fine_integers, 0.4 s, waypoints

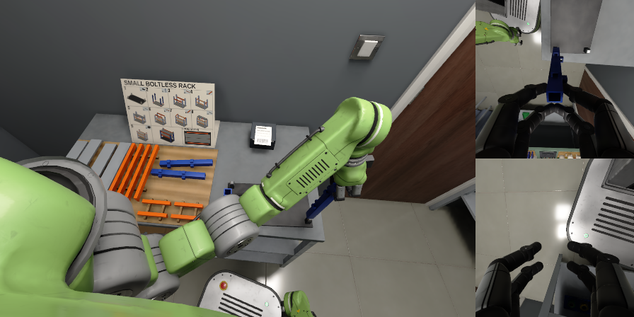R 158 -221 516, -1 -21 -98, -31 93 -19, 40, tips 18 -28 147, 18 28 147, -18 28 147, -18 -28 147. L 436 -155 1122, 9 -26 -96, 95 30 0, 17, tips 18 17 145, 18 -17 146, -18 -5 146, -18 5 146. Base. Head 20 55. Camera 100 23 1623, 54 20 -82, 34 -94 0
15788,-22065,51631,4858,-30443,3131,3965,1842,-2787,14667,1842,2778,14691,-1842,2778,14691,-1842,-2778,14691,43572,-15492,112189,17153,23410,-2404,1743,1843,1651,14539,1842,-1692,14577,-1842,-492,14568,-1842,460,14584,0,0,0,3478,9582

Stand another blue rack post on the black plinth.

15772,-22070,51633,4858,-30436,3138,3980,1842,-2816,14724,1842,2811,14698,-1842,2811,14698,-1842,-2811,14698,43577,-15552,111795,17154,23411,-2406,228,1842,-553,13455,1842,1594,12781,-1842,2776,12368,-1842,-2800,12371,2,-19,-1,3475,9581
